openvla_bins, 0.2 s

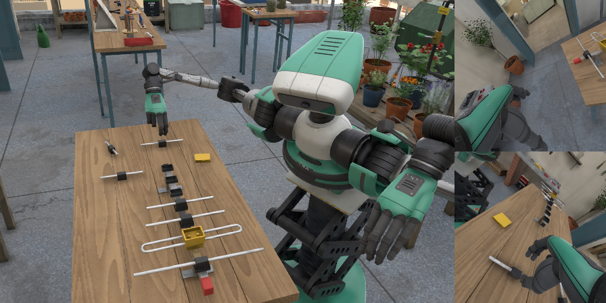R -250 -85 1472, -4 86 50, 29 49 -82, 37, tips 15 21 124, 24 73 126, 6 73 125, -10 40 66, -21 39 59. L 291 158 725, -3 86 51, 75 -32 58, 96, tips 15 12 123, 21 -106 124, 4 -106 125, -13 -107 122, -28 -104 102. Base. Camera 758, 3 -86 -51

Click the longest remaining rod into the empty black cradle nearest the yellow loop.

127 125 134 128 128 128 98 128 128 128 128 128 128 128 128 128 128 128 128 128 128 128 128 128 128 128 128 128 255 128 128 128 128 128 128 128 128 128 128 128 128 128 128 128 128 128 128
